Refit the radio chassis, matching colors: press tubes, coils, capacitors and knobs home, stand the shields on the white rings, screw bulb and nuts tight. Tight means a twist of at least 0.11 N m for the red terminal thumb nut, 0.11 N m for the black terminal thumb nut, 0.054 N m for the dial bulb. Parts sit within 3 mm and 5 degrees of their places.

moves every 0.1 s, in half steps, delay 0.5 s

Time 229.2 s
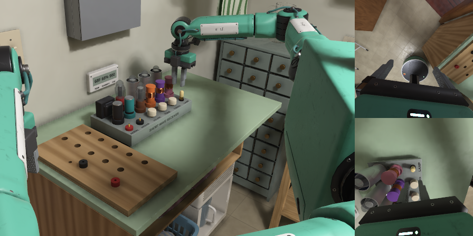C529 R506634559500600500587500450024e596567539 L436603364500600500515500599110e473565281

R463508440500462500500
R464506442500464500500
R462506443500464500500
R461508442500462500500
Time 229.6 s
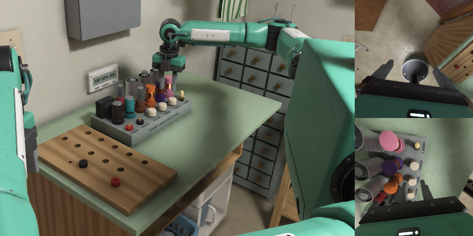C529 R496633544501600500596499470035e589578539 L436603364500600500515500599110e473565281

R461508442500462500500
R461508442498464501500
R462506443498464501500
R463506440500462500500
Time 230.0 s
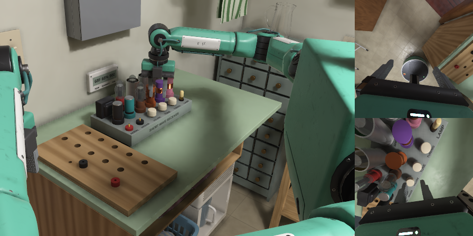C529 R487635532501600500600499498035e580587538 L436603364500600500515500599110e473565281

R461508442501462502500
R461508442501464502500
R461506442500464500500
R462506443500464500500
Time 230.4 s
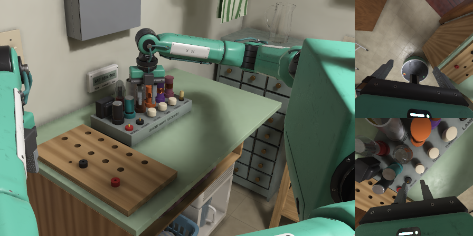C529 R479636520501600500597499526035e569595535 L436603364500600500515500599110e473565281

R461508442500462500500
R463508440498462501500
R461506442500464503500
R462506443501464502500
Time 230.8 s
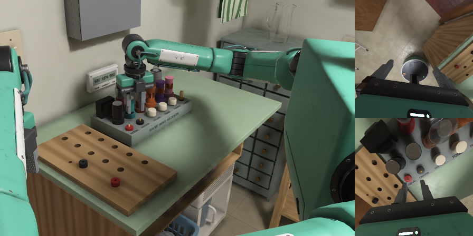C529 R470638507500600501585499552035e558600530 L436603364500600500515500599110e473565281

R461508442500464500500
R462508443500464500500
R461508442500464500500
R459508438498466501500
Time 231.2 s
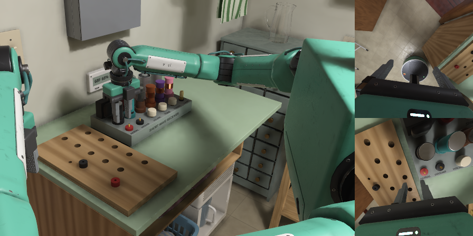C529 R461639494501600500567499574035e547604525 L436603364500600500515500599110e473565281

R458512434498470501500
R455518434501482502500
R456526435501494502500
R467532449
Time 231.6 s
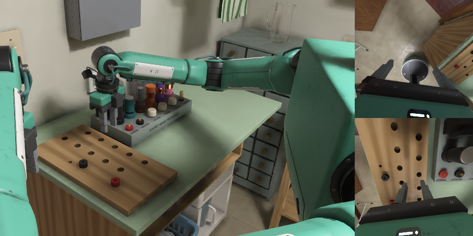C529 R452641482500600501544499590035e536606518 L436603364500600500515500599110e473565281

R481538469
R493534485
R499526496
R502514499
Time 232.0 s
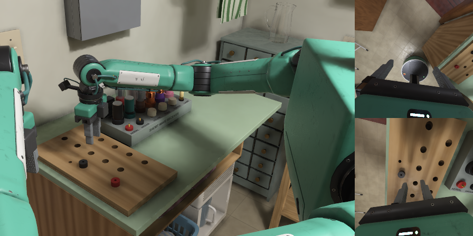C529 R443643468500600501525499597035e524607509 L436603364500600500515500599110e473565281

hold
hold
hold
hold
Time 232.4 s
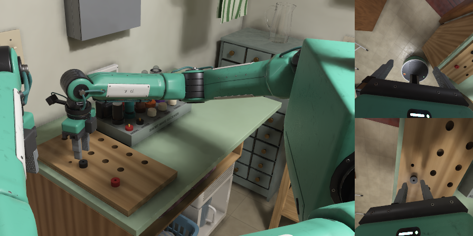C529 R437650460500600501525499597035e520610502 L436603364500600500515500599110e473565281

hold
R503500500
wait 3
R503518500
R502534499500498500500
R502536499
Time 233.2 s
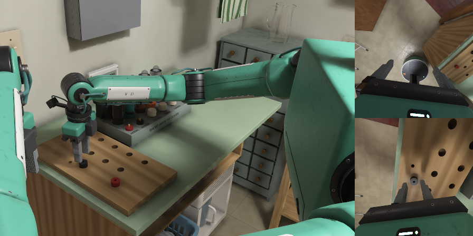C529 R437652460499600501525500597035e520611502 L436603364500600500515500599110e473565281

R502524499
R503512500
R503504500
hold
hold
